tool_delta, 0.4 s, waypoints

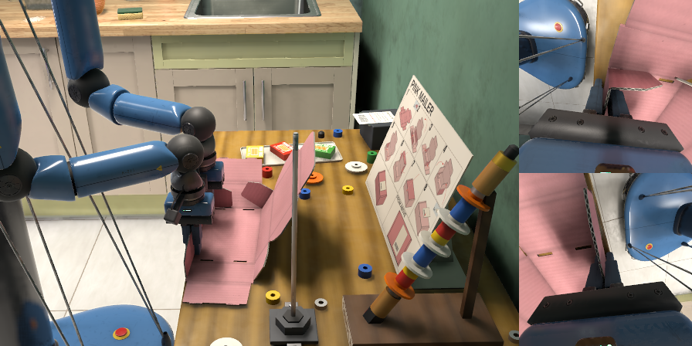R -152 737 1038, 1 100 1, -100 1 7, 7. L -140 738 1182, 0 100 0, 100 0 -7, 15. Base. Camera 753, -1 48 88, 100 2 0

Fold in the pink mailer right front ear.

R499500500499500500517 L501500504500500500485 B500500500
